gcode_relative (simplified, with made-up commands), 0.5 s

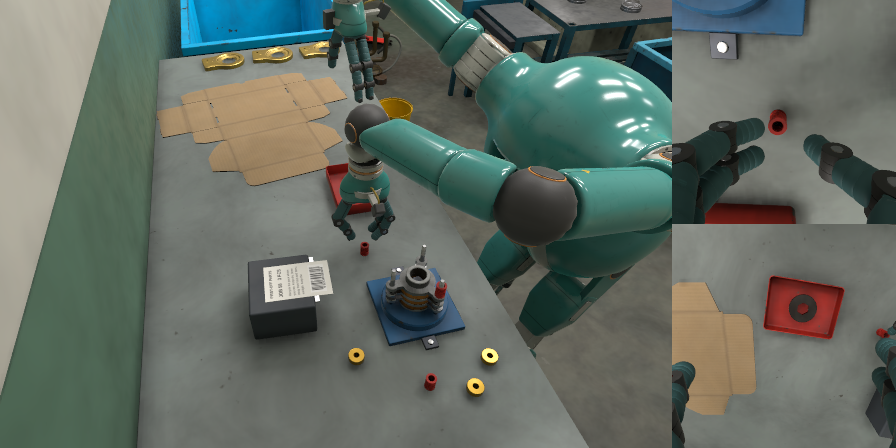R 400 -258 272, 0 0 -100, 0 100 0, 126, tips 0 -75 146, 12 74 147, -12 74 147. L 470 -42 64, 1 1 -100, 98 -20 1, 28, tips 0 23 146, 12 -22 146, -12 -22 147. Base. Camera 778 530 715, -29 -66 -70, -91 42 -1

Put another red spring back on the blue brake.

T2 G91 G1 X-1.4 Y0.1 Z-7.1 A-0.2 B0.4 C-0.1 S28.1
